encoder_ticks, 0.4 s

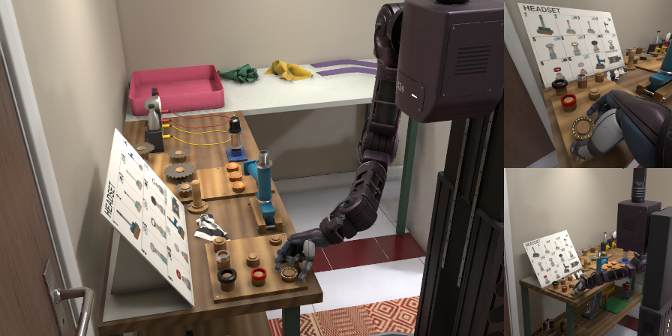R joints 1 7 -58 91 -48 -68 136, 387 47 831, 51 44 -74, 64 -77 -1, 33, tips 13 8 105, 12 71 105, 5 37 62, -8 34 56, -18 33 50. Torso joints 800. Base. Camera 611 913 1557, -15 -88 -46, -98 19 -4
2055,2133,1389,3088,1503,1274,3592,33,13,8,105,12,71,105,5,37,62,-8,34,56,-18,33,50,800,0,0,2048

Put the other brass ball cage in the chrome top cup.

2054,2130,1388,3087,1502,1273,3592,25,13,13,105,12,65,105,5,37,63,-9,34,55,-17,32,50,800,0,0,2048
